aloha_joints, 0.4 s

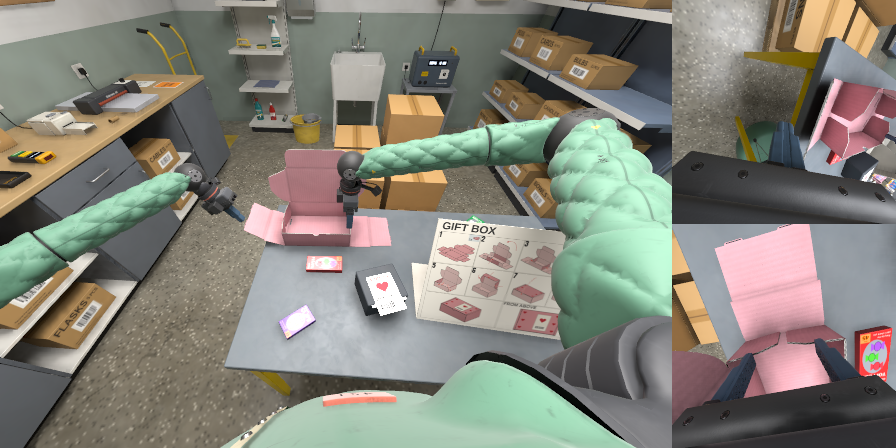R joints 88 48 -107 113 -99 74 -9, 695 -200 83, 0 -1 -100, -97 25 0, 82. L joints 62 46 -74 92 98 -73 24, 795 189 62, -13 -48 -87, -21 -84 50, 0. Torso joints 716. Base. Head -13 47. Camera 139 -18 675, 66 -16 -74, -23 -97 0
[1.091, 0.806, -1.286, 1.609, 1.709, -1.270, 0.427, 0.00, 1.542, 0.837, -1.870, 1.966, -1.730, 1.284, -0.165, 0.75, 0.716, 0.000, 0.000, 0.000, -0.233, 0.821]

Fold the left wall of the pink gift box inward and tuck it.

[1.092, 0.770, -1.270, 1.665, 1.697, -1.249, 0.517, 0.36, 1.532, 0.837, -1.875, 1.963, -1.738, 1.272, -0.164, 0.76, 0.716, 0.000, 0.000, 0.000, -0.233, 0.821]
